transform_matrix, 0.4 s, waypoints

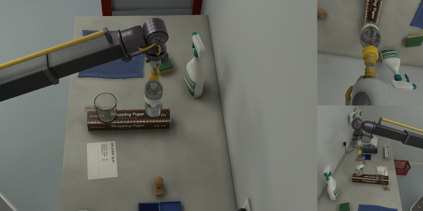R 587 744 306, 0 0 -100, -94 35 0, 0. Camera 1195 53 1457, -37 43 -82, 74 67 3
matrix: -0.348 -0.938 0.003 0.587 -0.938 0.348 0.002 0.744 -0.003 -0.002 -1.000 0.306; gripper: 0.000

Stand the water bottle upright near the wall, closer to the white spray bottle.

matrix: -0.192 -0.981 -0.001 0.634 -0.981 0.192 0.001 0.764 -0.001 0.001 -1.000 0.308
